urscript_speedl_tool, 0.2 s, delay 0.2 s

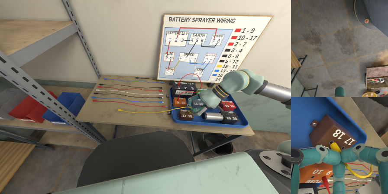R 251 459 284, -50 86 -7, -85 -50 -15, 1, tips 0 -7 131, 8 4 133, -8 4 133. L -411 206 51, 0 100 0, 99 0 17, 142, tips 0 82 147, 71 -41 147, -71 -41 147. Base. Head -10 50. Camera 531, 0 77 64, 100 0 0

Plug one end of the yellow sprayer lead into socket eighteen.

speedl(in_tool([0.000, -0.004, 0.004, 0.54, 0.04, 0.00]), a=5) # right
rq_move(255) # right
set_thumb([0.000, 0.000, 0.000]) # right
set_index([0.000, 0.000, 0.000]) # right
set_middle([0.000, 0.000, 0.000]) # right
speedl(in_tool([0.000, 0.000, 0.000, 0.00, 0.00, 0.00]), a=5) # left
rq_move(0) # left
set_thumb([0.000, 0.000, 0.000]) # left
set_index([0.000, 0.000, 0.000]) # left
set_middle([0.000, 0.000, 0.000]) # left
set_base([0.000, 0.000, 0.00])
set_head([0.00, 0.00])
